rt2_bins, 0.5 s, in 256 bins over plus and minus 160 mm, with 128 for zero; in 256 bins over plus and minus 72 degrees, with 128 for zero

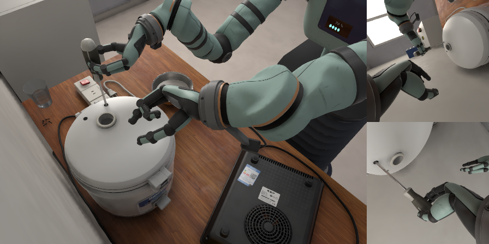R 684 -269 392, 83 -56 -8, 56 83 -5, 23, tips 12 20 104, 19 57 105, 5 56 105. L 723 -46 427, 85 -25 -47, 28 96 0, 15, tips 13 -20 104, 13 -59 105, 5 -37 62. Camera 834 185 778, -39 -45 -80, -76 65 1

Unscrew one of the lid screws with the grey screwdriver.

0 128 126 128 128 128 164 228 128 128 128 128 128 128 128 128 128 128 128 128 128 128 128 207 128 128 128 128 128 128 128 128 128
